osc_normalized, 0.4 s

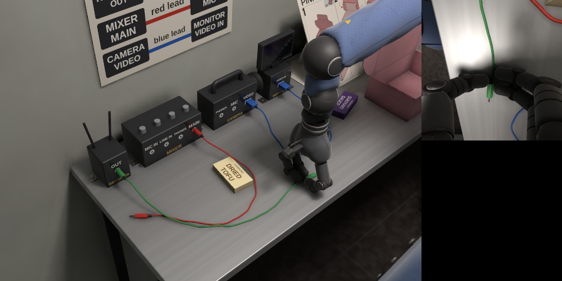R 571 -163 2, -1 1 -100, 100 10 -1, 8, tips 0 -16 158, 15 14 160, -15 14 160. Base. Camera -38 434 903, 64 -35 -68, -48 -88 0

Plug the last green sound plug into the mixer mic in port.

[0.000, 0.000, 0.000, 0.000, 0.000, 0.000, 0.92, 0.000, -0.013, -0.001, 0.000, -0.027, -0.001, 0.000, 0.011, 0.005, 0.000, 0.000, 0.000]
